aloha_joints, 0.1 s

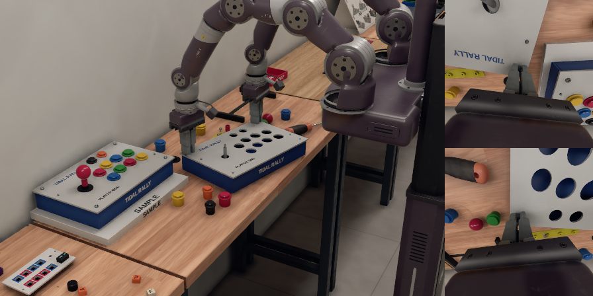R joints -19 40 32 86 0 23 19, 434 -62 72, -2 -1 -100, 0 100 -1, 8. L joints 4 49 25 75 0 30 -19, 510 223 72, 0 0 -100, 24 97 0, 8. Torso joints 834. Base. Camera -394 1608 893, 44 -78 -44, -87 -49 -1
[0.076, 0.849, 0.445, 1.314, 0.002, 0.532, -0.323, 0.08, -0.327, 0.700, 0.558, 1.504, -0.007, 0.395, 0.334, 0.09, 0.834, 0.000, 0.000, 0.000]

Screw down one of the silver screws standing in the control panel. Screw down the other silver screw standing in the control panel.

[0.075, 0.849, 0.446, 1.311, 0.003, 0.535, -0.812, 0.00, -0.320, 0.701, 0.558, 1.501, 0.015, 0.398, 0.796, 0.00, 0.834, 0.000, 0.000, 0.000]
